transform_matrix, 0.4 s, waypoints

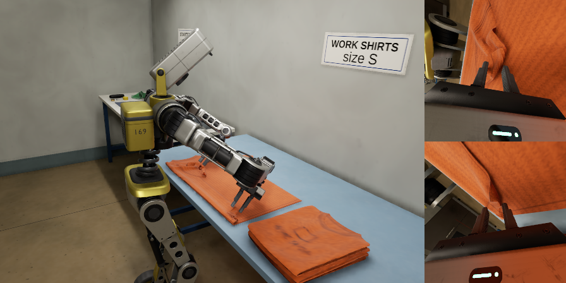R 279 -264 39, -63 -10 -77, 72 -42 -55, 30. L 300 211 40, -69 -11 -71, 67 25 -70, 30. Base. Camera -236 -1246 724, 35 87 -34, 93 -37 2
right matrix: 0.271 0.724 -0.635 0.279 0.901 -0.423 -0.098 -0.264 -0.340 -0.545 -0.766 0.039; gripper: 0.030
left matrix: -0.256 0.672 -0.695 0.300 0.962 0.252 -0.110 0.211 0.101 -0.696 -0.711 0.040; gripper: 0.030
base: 0.000 0.000 0.000

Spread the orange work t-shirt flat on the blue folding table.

right matrix: 0.272 0.724 -0.635 0.280 0.900 -0.424 -0.098 -0.264 -0.340 -0.545 -0.767 0.039
left matrix: -0.256 0.673 -0.694 0.302 0.961 0.252 -0.110 0.212 0.101 -0.696 -0.711 0.040
